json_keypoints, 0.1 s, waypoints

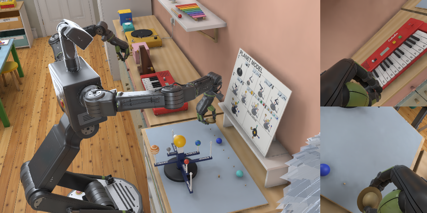R 580 -304 853, 40 -12 -91, -87 26 -42, 26, tips 15 27 124, 24 68 125, 7 68 125, -10 43 56, -22 42 51. L 391 312 1015, 0 0 -100, -91 42 0, 0, tips 15 -43 124, 24 -51 125, 5 -51 125, -10 -41 61, -22 -40 55. Base. Camera -257 -1346 1802, 39 74 -54, 87 -50 -5
{"right": {"points": [531.5, -290.5, 961.7, 599.7, -310.4, 862.2, 559.6, -298.2, 843.0], "thumb": [14.6, 26.6, 124.3], "index": [23.7, 67.6, 125.2], "middle": [6.7, 67.8, 124.6], "ring": [-10.0, 43.2, 55.6], "little": [-21.6, 41.5, 50.8]}, "left": {"points": [390.9, 312.3, 1134.7, 381.8, 316.7, 1014.7, 399.9, 308.3, 1014.7], "thumb": [14.9, -42.6, 123.8], "index": [23.5, -51.0, 125.3], "middle": [5.5, -50.6, 124.7], "ring": [-9.7, -41.3, 60.6], "little": [-21.6, -40.3, 55.1]}, "base": [0.0, 0.0, 0.000]}

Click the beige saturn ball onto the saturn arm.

{"right": {"points": [510.5, -294.0, 1033.1, 572.4, -311.9, 930.7, 545.4, -303.7, 917.7], "thumb": [15.8, 40.3, 120.9], "index": [22.8, 61.2, 124.2], "middle": [6.5, 64.0, 123.5], "ring": [-10.1, 43.5, 55.4], "little": [-21.0, 41.0, 51.2]}, "left": {"points": [390.6, 313.0, 1134.2, 381.4, 317.4, 1014.2, 399.9, 309.2, 1014.2], "thumb": [15.1, -45.2, 123.0], "index": [23.6, -48.6, 124.9], "middle": [6.3, -48.5, 124.1], "little": [-20.4, -40.0, 55.3]}}
